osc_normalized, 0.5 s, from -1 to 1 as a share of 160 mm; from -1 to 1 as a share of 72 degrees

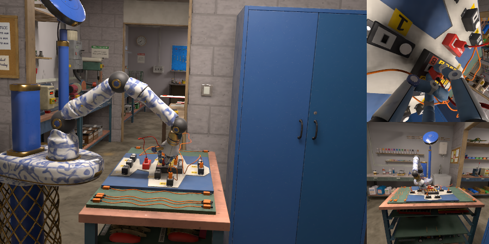R 484 218 83, -41 37 -83, -31 80 51, 28, tips 0 28 102, 15 15 152, -12 12 151. Base. Camera 1150 -1338 555, -34 93 -15, 93 35 4

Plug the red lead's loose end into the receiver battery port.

[0.004, -0.006, -0.085, 0.000, 0.000, 0.004, 0.72, 0.000, 0.000, 0.000, -0.009, 0.024, 0.008, -0.002, 0.022, 0.012, 0.000, 0.000, 0.000]
